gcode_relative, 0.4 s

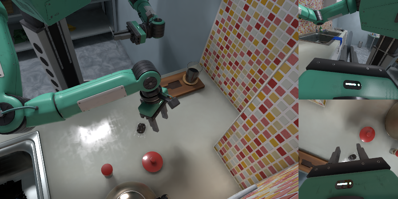R 676 -151 126, 35 1 -94, 3 -100 0, 54. L 308 57 191, -47 -88 8, -88 47 0, 10. Base. Camera 810 -491 755, -28 51 -81, 83 56 7

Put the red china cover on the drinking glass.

T1 G91 G1 X12.5 Y-80.5 Z-16.2 A-0.1 B-0.8 C-7.2 S45.7
T2 G91 G1 X0.0 Y-0.4 Z0.0 A0.0 B0.0 C0.0 S7.2
